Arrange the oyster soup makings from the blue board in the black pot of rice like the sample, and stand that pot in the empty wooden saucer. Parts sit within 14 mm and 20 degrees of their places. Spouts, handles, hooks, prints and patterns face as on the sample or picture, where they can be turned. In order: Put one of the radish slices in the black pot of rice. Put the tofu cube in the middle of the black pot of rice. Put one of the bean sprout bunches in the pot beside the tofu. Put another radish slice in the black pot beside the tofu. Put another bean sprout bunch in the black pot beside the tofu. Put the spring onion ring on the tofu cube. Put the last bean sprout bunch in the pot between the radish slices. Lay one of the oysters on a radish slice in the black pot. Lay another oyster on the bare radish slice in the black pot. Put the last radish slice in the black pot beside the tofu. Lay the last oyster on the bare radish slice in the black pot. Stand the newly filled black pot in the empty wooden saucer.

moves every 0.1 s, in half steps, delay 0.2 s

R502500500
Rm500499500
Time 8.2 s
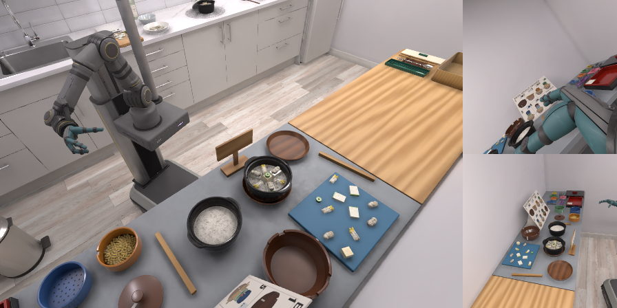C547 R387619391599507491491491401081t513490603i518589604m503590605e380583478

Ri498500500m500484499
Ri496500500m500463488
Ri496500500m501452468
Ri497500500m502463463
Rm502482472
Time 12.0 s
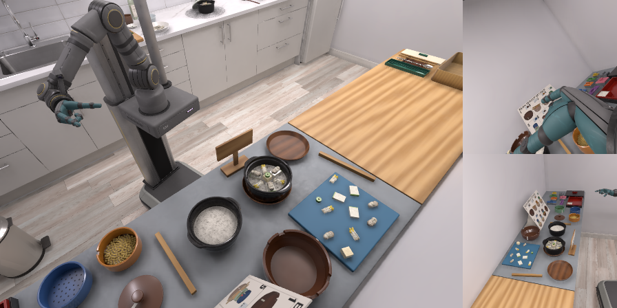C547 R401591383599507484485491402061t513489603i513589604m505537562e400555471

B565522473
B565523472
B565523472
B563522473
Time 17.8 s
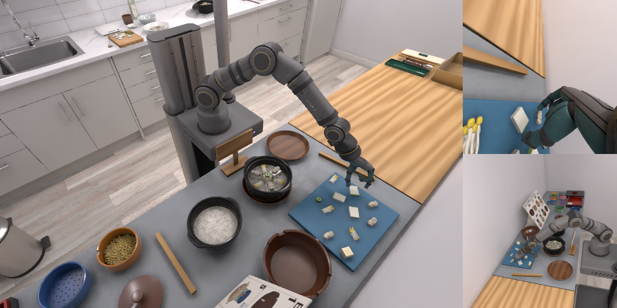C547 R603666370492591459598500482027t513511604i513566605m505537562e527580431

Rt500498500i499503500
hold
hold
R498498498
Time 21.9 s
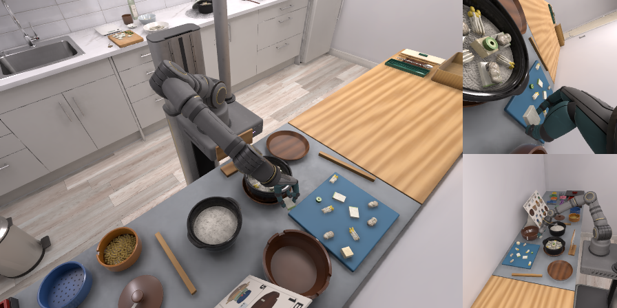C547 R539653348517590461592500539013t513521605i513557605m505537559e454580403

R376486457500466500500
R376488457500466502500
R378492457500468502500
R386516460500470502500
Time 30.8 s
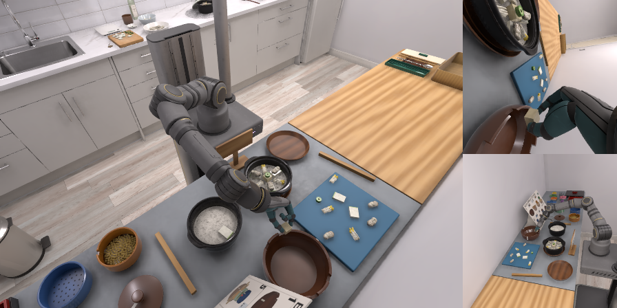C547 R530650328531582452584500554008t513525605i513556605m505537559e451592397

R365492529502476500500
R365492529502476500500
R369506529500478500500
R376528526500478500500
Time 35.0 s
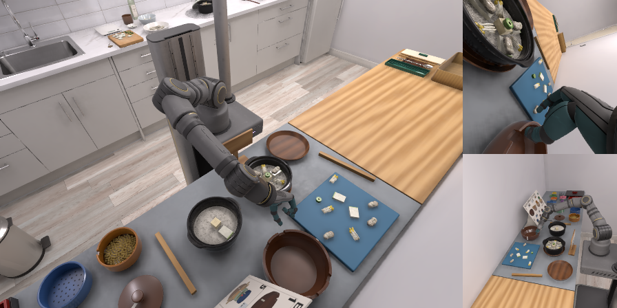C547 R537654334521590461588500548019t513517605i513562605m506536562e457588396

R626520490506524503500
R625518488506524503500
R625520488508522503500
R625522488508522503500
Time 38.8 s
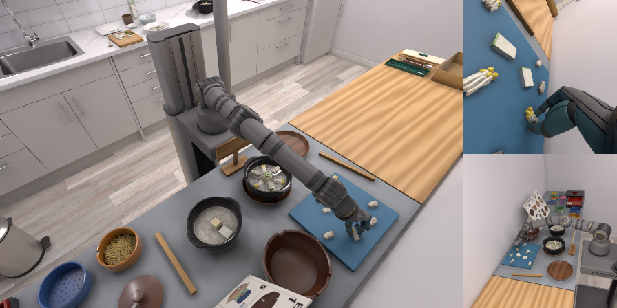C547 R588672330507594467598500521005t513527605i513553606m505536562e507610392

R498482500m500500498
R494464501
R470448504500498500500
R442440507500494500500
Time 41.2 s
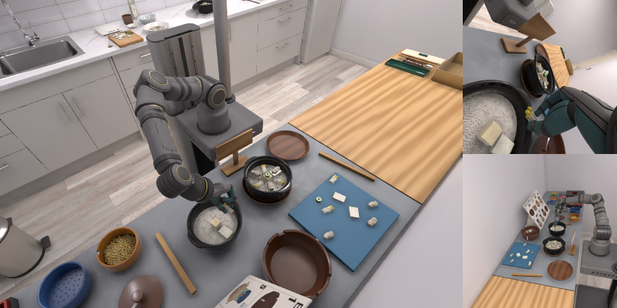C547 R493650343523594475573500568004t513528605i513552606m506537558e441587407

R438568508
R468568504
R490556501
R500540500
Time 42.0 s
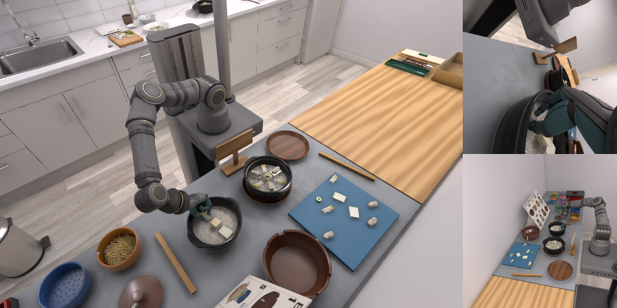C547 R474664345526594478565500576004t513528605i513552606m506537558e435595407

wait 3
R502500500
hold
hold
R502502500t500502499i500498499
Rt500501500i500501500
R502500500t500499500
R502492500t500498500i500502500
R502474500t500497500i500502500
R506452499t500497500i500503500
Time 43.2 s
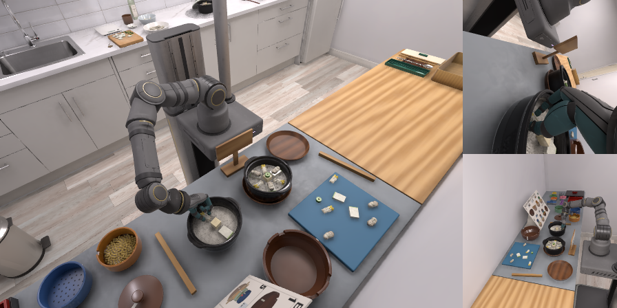C547 R474665346526594478565500576005t513527605i513553606m506537558e435595407

R530434500500506502500t500494500i500505500m500500502
R559430501503512506500t500496500i499503500
R591448501507520507500
R611474500511528509500m500500502
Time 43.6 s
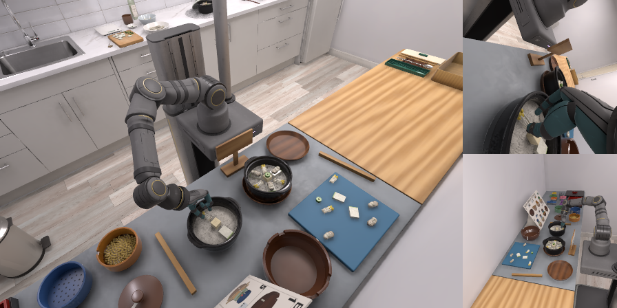C547 R476658346526594478566500576011t513523605i513556606m506537558e436592408

R623496500511532511500
R625506500513534510500m500500502
R625510500513534508500m500500502
R625512500513536508500e551494471
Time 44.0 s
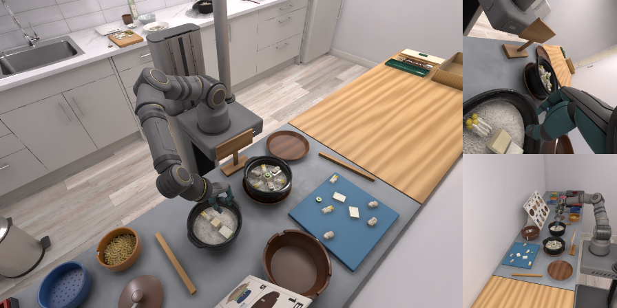C547 R493652346517596480576500565014t512521605i512558606m506536560e442585407

R625512500513534506500
R623512500513534506500
R623512500515534506500
R623512500515534506500
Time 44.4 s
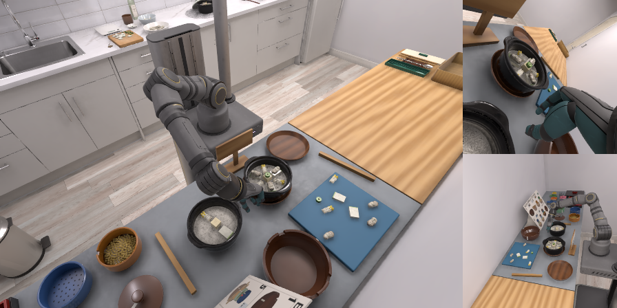C547 R514654346508599485588500548014t512520605i512558606m506536562e452583402

R623512500515534504500
R623512500515534504500
R623510500514536502500
R623512500514536502500
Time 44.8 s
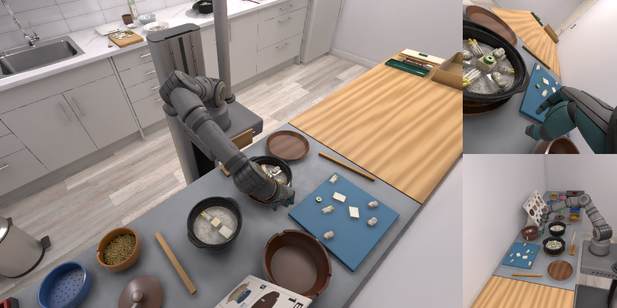C547 R533656346502600493595500532014t512520605i512558606m506536562e465584396

R623512500514534500500
R621512499516534500500
R621512499516534500500
R621512499516534498500
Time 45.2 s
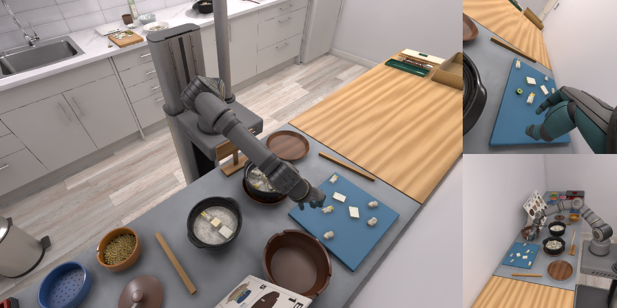C547 R557658346499600503600500508014t512520605i512558606m506536562e480587393

R623514500514534498500
R619518501512530498500
R603526503510522499500
R581532506506514497500
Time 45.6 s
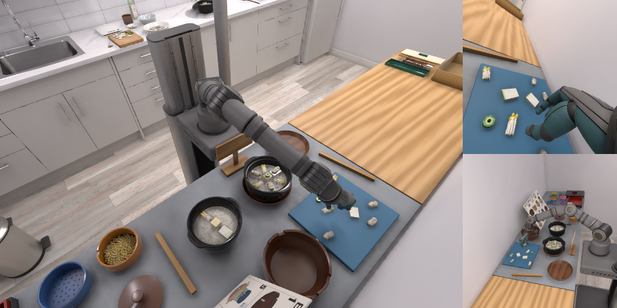C547 R578661346501599513599500488014t512520605i512558606m506536562e496594392

R549526504
hold
R504504499
hold
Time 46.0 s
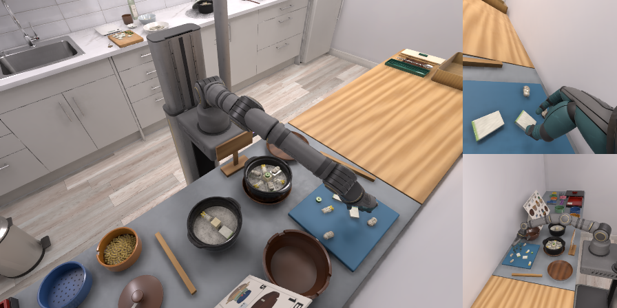C547 R594665347504598517597500478014t512520605i512558606m506536562e510605395

hold
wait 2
R498498498
hold
R498498498
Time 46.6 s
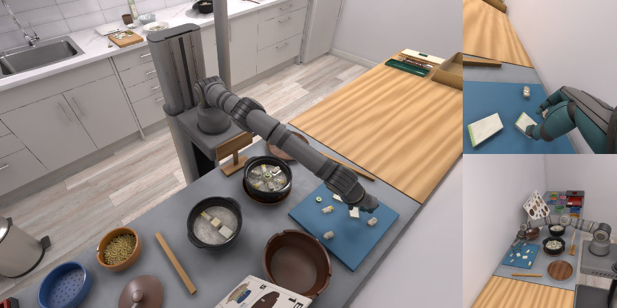C547 R595666347504598517597500477014t512520605i512558606m506536562e510606395

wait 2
R498512502t500496500i500504500
R499526504t500493500i500508500
R499532506t500493499
R501528504
R500516502
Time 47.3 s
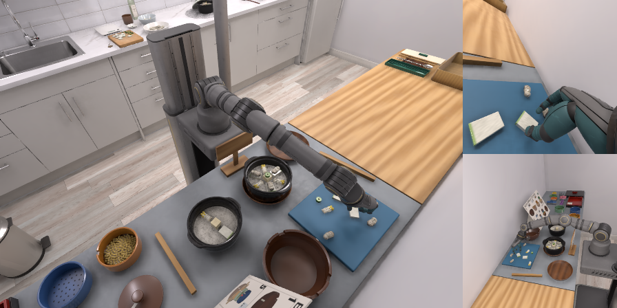C547 R594667347504598517597500477016t512519605i512560606m506536562e510606395

hold
hold
R498500500
hold
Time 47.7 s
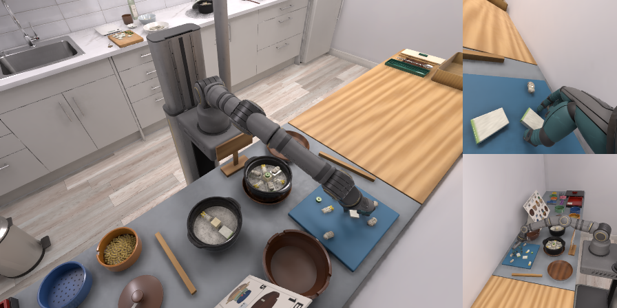C547 R595672348504598517597500477025t512513604i512566606m506536562e510608395

hold
Rt500503501i500496500
Rt500505501i500494500
Rt500505500i500494499
Rt500505500i500493500
Rt500505500i500494500
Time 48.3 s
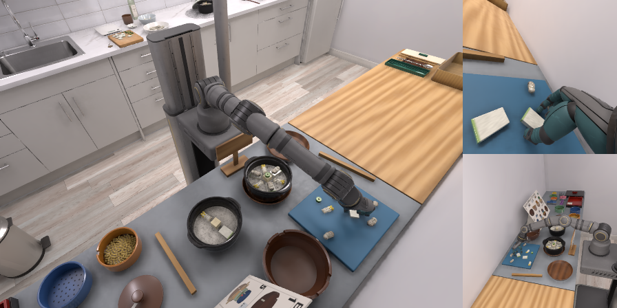C547 R595672348504598517597500477020t512516605i512562606m506536562e510608395

Ri500495500
Rt500505500i500493500
Rt501504499i501495499m500500499
R500496500m500500498
R498482500m500500497
R492462501t500504499
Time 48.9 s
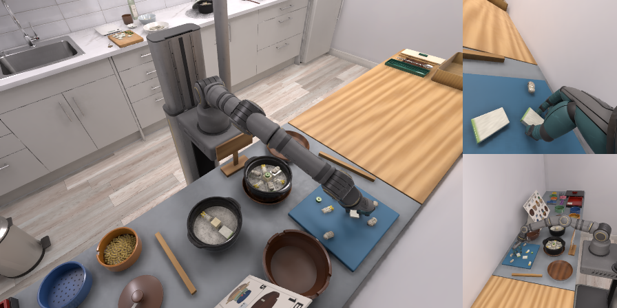C547 R595672348504598517597500477013t512520605i512556606m506536562e510608395

R466444500
R436438500
R403446500
R381462501500498500500
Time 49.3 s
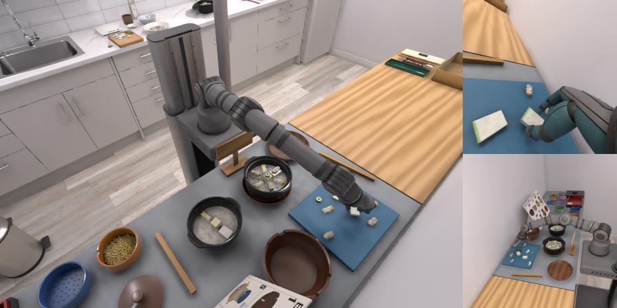C547 R593667348504598517597500477014t513520605i513556606m506536560e508603394

R369474501
R365480501
R365480501502498502500
R365482501
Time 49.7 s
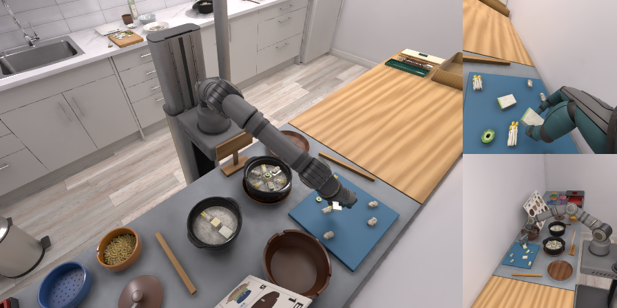C547 R575659348504599516597499478014t513520605i513556606m506536559e491589394

R365482499502496502500
R365482499e409474528
R365482501
R365482501500498500500
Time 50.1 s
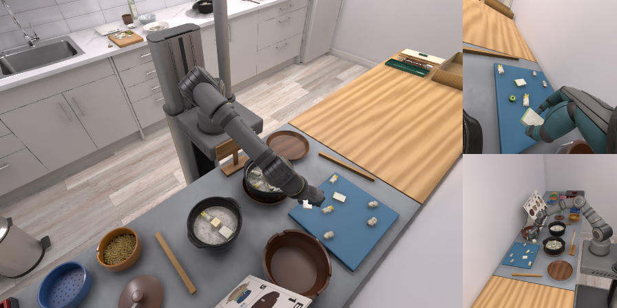C547 R551656348504599517598500478014t513520605i513556606m506536559e475580397

R367482501
R367482499
R367482499502498500500
R367482499
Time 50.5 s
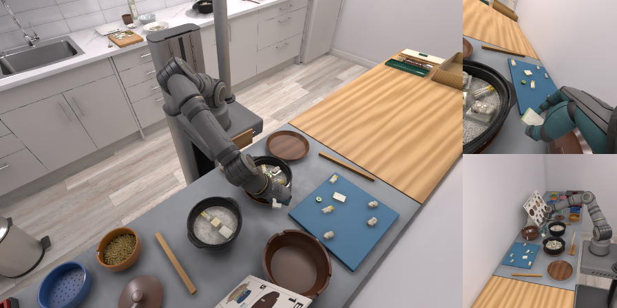C547 R531653349504599517598500480014t513520605i513556606m506536559e460576403

R367484501502496502500
R369492501
R379516501
R393544500
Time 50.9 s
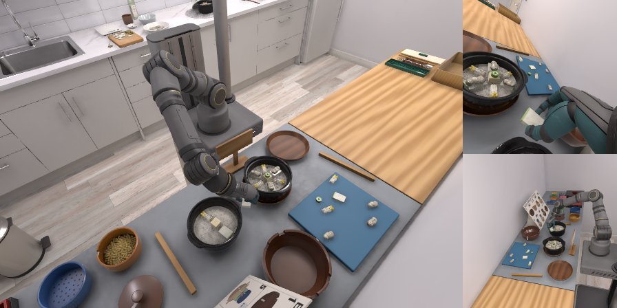C547 R504650349504598517598499481014t513520605i513556606m506536559e450575410

R427564499
R464570499
R488560500
R500544500
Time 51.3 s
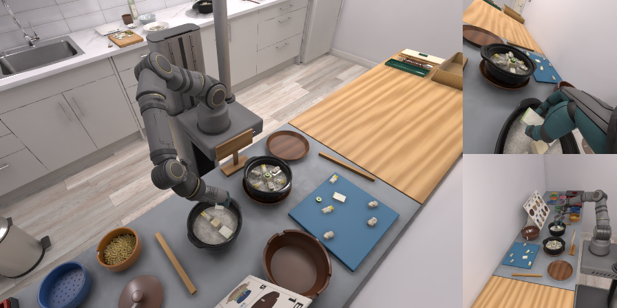C547 R485655349503598517598500482014t513520605i513556606m506536559e443578412

R502526500
hold
hold
hold
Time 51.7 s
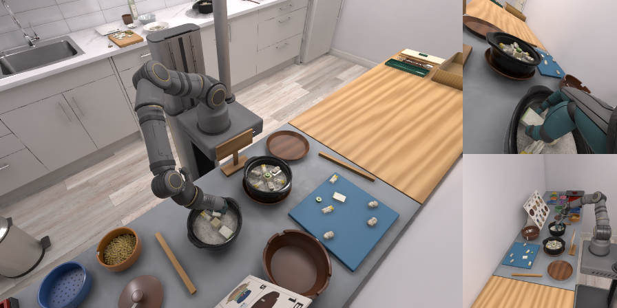C547 R484664349503598518598500482014t513520605i513556606m506536559e442582410

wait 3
R502500500
hold
hold
Rt500502500i500498500m500500499
Rt499500500i500499500m500500499
Rt500499500i500501500m500500501
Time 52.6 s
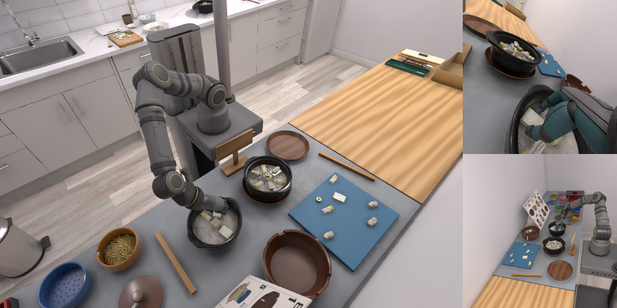C547 R484665349503598517598500482014t513520605i513556606m506536559e442582410

R500492500t500498500i500502500m500500501
R502474500t500498500i500503500
R506454501t500497500i500503500
R525434505502502500500t500496500i500506500m500500501
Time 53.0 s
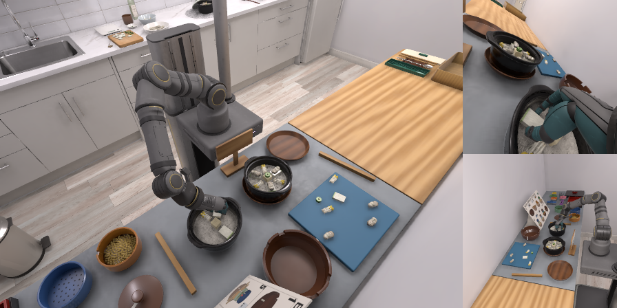C547 R484664349503598518598500482016t512518605i513558606m506536560e442582410

R550424512504506498500t500497500m500500502
R581438520508512497500
R604460525510518497500t501500500
R619482529512520496500
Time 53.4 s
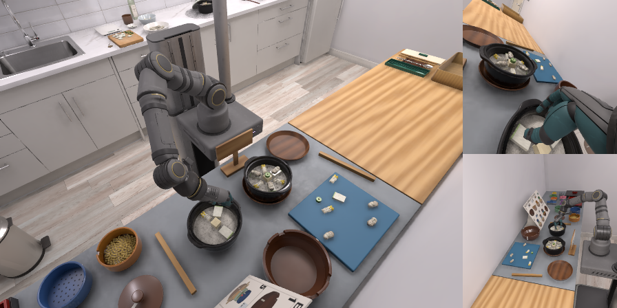C547 R489653350504598518598500479022t512515605i513563606m506536561e444576413

R623492531512522496500
R623496531512522496500m499500501
R623498531512522496500
R623498531511520495500
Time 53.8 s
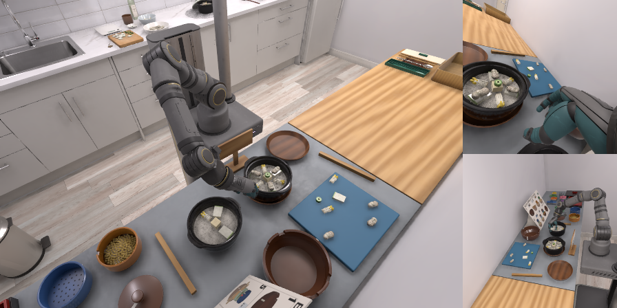C547 R509649355508597524595500468023t513515605i513564606m506536562e451571414

R623500531509520495500
R623500531509522493500
R623498531509522493500
R623498531511522493500
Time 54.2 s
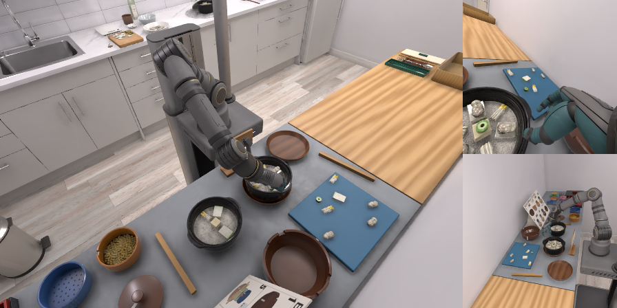C547 R531649361514595529590501456023t513515605i513564606m505536562e459568412

R621498531511522493500
R621500531509522493500
R619504531509522493500
R617518535509520493500
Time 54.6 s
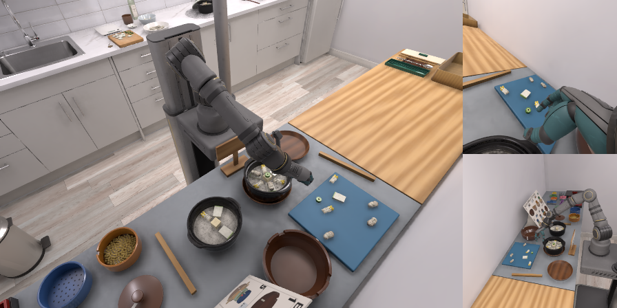C547 R553649366522592533583500445023t513515605i513564606m505536562e469568410

R612534540509520491500
R600554544507520491500
R586568545507520493500
R570574542505514495500
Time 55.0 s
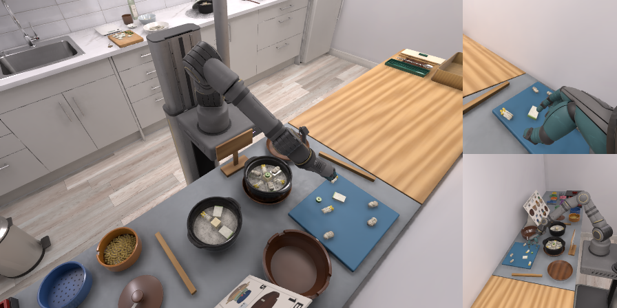C547 R573652373530589535576500435023t513515605i513564606m505536562e480569407

R553568534503508496500
R531544522
hold
hold
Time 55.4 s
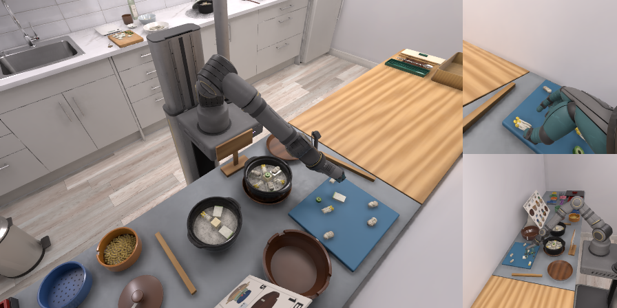C547 R585663379535587536571501429023t513515605i513564606m505536562e490576402

R500500500
hold
R500502500t500504500i500496500
R505514505t500504499i500495499m500500499
R509526511t500505499i500494499m500500498
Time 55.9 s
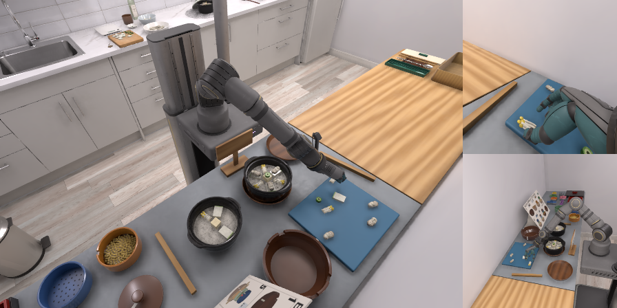C547 R586666381536586535570500429023t513515605i513564606m505536562e491578400

R512530513t500501500i500497500m501500500
R509526509t500502500i500497500m500500499
R505516505t499500500i500501500m500500501
R502508502
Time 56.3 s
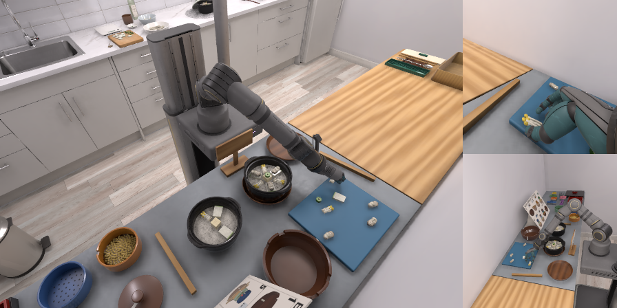C547 R588670382536586536571500429016t513519604i513559605m505536561e493581399

hold
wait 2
Rt500502500i499498500
Rt500504500i499496500
Ri499495500
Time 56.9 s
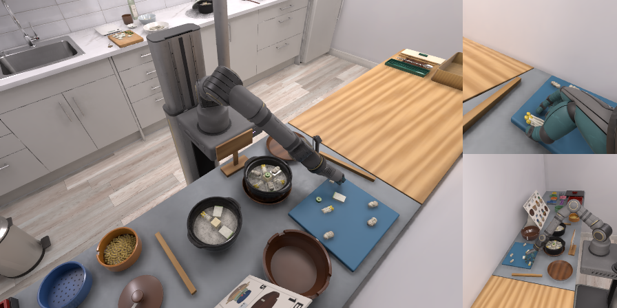C547 R589672383536586535571500429016t512519604i513560605m505536562e493582398

Rt500503500i500495500
Rt500503500i501495500
Rt500503500i501495500
Rt500503500i501495500
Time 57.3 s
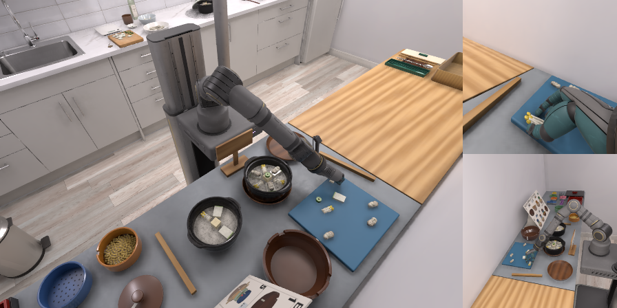C547 R589672383536586535571500429010t513523604i512556605m505536562e493582398

Rt500503500i500495500
Rt501500500i500498499
Rt500502499i500497498m500500499
R500496500t500504499i500496499m500500498
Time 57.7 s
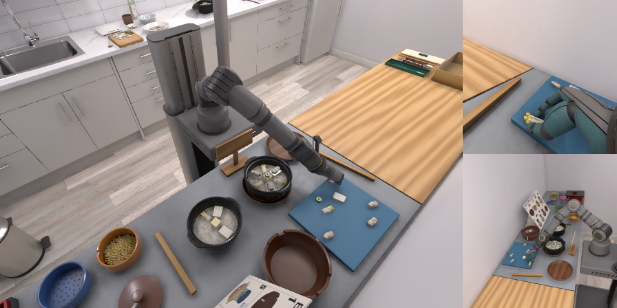C547 R589672383536586535571500429006t513525604i513551606m505536562e493582398

R500480500500502500500t500505499
R500460500500504500500m500500498
R496432499500512500500
R490412497500522500500
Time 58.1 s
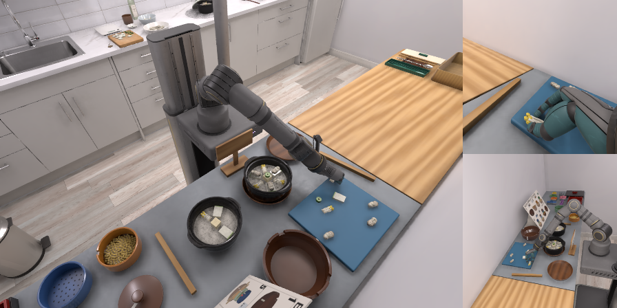C547 R589670383536586535570500429005t513525604i513550606m505536560e493582399

R477410491500534500500
R464422484500542500500
R449442476500546500500
R438460472500546500500
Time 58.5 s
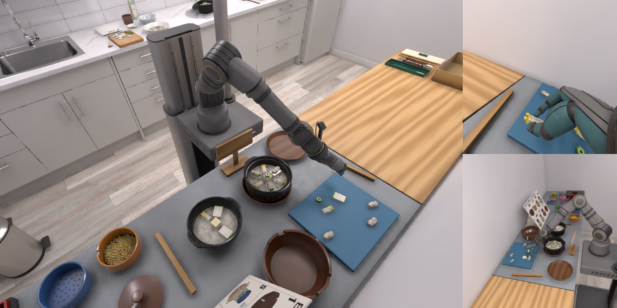C547 R586656382541586530559500419005t513526604i513550606m505537559e493570409

R431478468500546500500
R427490467500546500500
R425498465500548502500
R425500465500548502500
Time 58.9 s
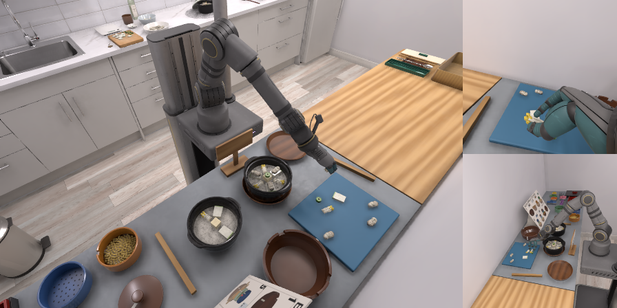C547 R576650377547586517535500406005t513526604i513550606m505537559e492561423

R425500465500548502500
R425502465500546500500
R425502465500546500500
R427504465500546502500
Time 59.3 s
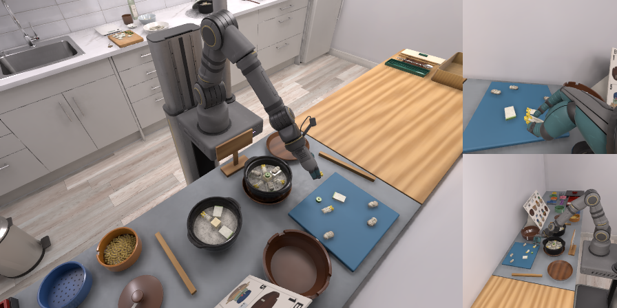C547 R565649371550586505510500401005t513526604i513550606m505537559e492557431

R427502465500548502500
R427504467500548502500
R427502467500548500500
R427502465500546500500i501495498m500500499
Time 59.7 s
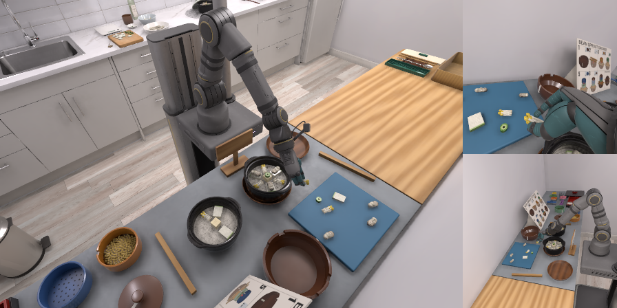C547 R551650364549586490478500402005t513526604i513550606m505537559e491556434

R429500465500546500500
R429500465500548502500
R429502465500548502500
R429502465500548502500
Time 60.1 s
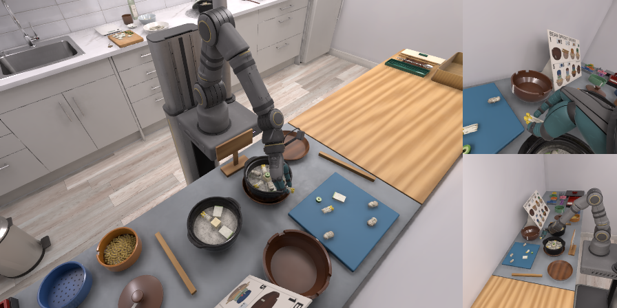C547 R538650358544586476452501412005t513525604i513550605m505537559e490556435

R429502465500546500500
R429500465500546500500
R429500465498546500500
R431500464498548500500
